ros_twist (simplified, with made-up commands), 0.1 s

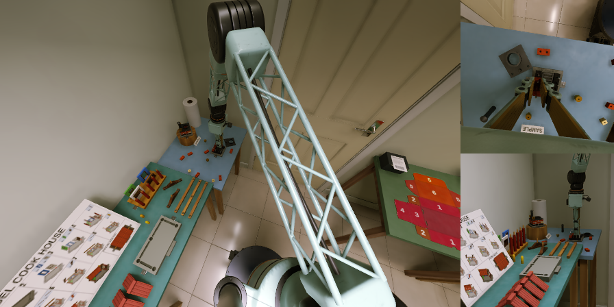R 684 553 47, 0 0 -100, -100 -1 0, 16. Camera 47 235 944, 53 20 -82, 35 -94 0

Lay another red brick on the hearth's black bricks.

twist: {linear: {x: 0.000, y: 0.000, z: -0.003}, angular: {x: 0.00, y: 0.00, z: 0.00}}
gripper: {position: 0.031}
